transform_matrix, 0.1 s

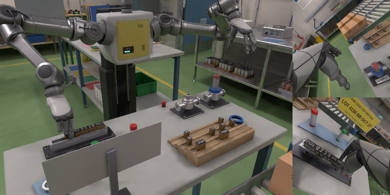R 511 -527 58, 0 0 -100, 100 -5 0, 12, tips 15 31 134, 17 70 135, 7 48 69, -11 45 64. L 598 310 273, 0 0 -100, -100 0 0, 104, tips 9 10 133, 25 -112 135, 7 -113 135, -11 -113 131. Base. Camera 1262 -680 548, -75 50 -44, 56 83 -1
right matrix: 0.055 0.999 -0.003 0.511 0.999 -0.055 0.002 -0.527 0.002 -0.003 -1.000 0.058; gripper: 0.012; thumb: 0.015 0.031 0.134; index: 0.017 0.070 0.135; middle: 0.007 0.048 0.069; ring: -0.011 0.045 0.064
left matrix: 0.000 -1.000 -0.002 0.598 -1.000 0.000 0.001 0.310 -0.001 0.002 -1.000 0.273; gripper: 0.104; thumb: 0.009 0.010 0.133; index: 0.025 -0.112 0.135; middle: 0.007 -0.113 0.135; ring: -0.011 -0.113 0.131
base: 0.000 0.000 0.000

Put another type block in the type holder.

right matrix: 0.076 0.997 -0.003 0.511 0.997 -0.076 0.003 -0.525 0.002 -0.004 -1.000 0.080; thumb: 0.016 0.031 0.134; index: 0.016 0.070 0.135; middle: 0.007 0.047 0.076; ring: -0.011 0.044 0.069
left matrix: 0.000 -1.000 -0.002 0.598 -1.000 0.000 -0.001 0.310 0.001 0.002 -1.000 0.273
